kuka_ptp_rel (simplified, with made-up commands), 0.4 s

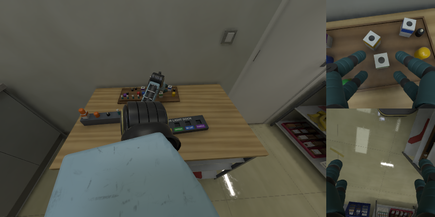R joints 128 50 -117 116 -67 83 149, 411 -181 274, 0 0 -100, 0 100 0, 112, tips 19 -66 131, 19 66 131, -19 66 131, -19 -66 131. L joints -15 25 64 101 15 -77 105, 237 737 102, 21 58 -78, 93 -36 -2, 43, tips 19 30 131, 19 -30 131, -19 -29 131, -19 30 131. Torso joints 719. Base. Head 74 47. Camera 74 78 618, 18 65 -73, 96 -27 0

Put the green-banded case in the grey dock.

R: PTP_REL {A1 0.10, A2 0.10, A3 0.04, A4 0.13, A5 0.03, A6 0.06, A7 0.05}
L: PTP_REL {A1 4.50, A2 1.93, A3 -2.47, A4 -7.59, A5 -5.85, A6 3.06, A7 6.03}
L: GRIP(43.8)
